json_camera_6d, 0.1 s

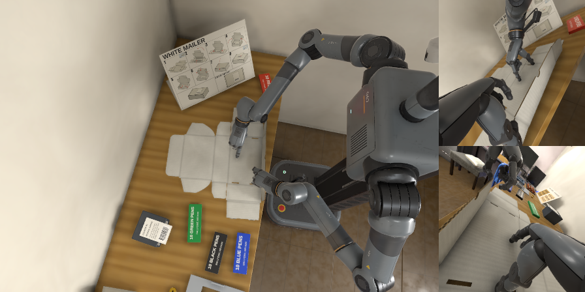R 92 -1 1368, 0 34 94, -38 87 -32, 58, tips 16 -5 124, 28 95 126, 6 45 64, -14 43 57. L 182 151 1255, -6 27 96, 80 59 -11, 27, tips 15 -17 107, 27 -77 109, 6 -44 75, -13 -41 67. Base. Camera 1309, -1 -33 -94
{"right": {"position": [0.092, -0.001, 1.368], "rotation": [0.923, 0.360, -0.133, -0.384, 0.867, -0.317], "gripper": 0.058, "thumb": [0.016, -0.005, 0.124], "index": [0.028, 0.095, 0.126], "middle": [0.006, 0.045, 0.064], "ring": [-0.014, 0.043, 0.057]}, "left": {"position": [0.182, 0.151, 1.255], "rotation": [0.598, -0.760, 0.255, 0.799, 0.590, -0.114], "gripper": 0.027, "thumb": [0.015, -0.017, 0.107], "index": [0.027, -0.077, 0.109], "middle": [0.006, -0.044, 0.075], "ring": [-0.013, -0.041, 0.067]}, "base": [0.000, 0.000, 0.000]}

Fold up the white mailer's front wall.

{"right": {"position": [0.093, 0.002, 1.382], "rotation": [0.924, 0.358, -0.135, -0.382, 0.875, -0.297], "gripper": 0.043, "thumb": [0.017, 0.016, 0.126], "index": [0.027, 0.080, 0.128], "middle": [0.006, 0.045, 0.064], "ring": [-0.013, 0.043, 0.057]}, "left": {"position": [0.207, 0.187, 1.231], "rotation": [0.574, -0.777, 0.258, 0.817, 0.566, -0.113], "gripper": 0.027, "thumb": [0.016, -0.016, 0.107], "index": [0.027, -0.076, 0.109], "middle": [0.006, -0.044, 0.075], "ring": [-0.013, -0.041, 0.067]}, "base": [0.000, 0.000, 0.000]}
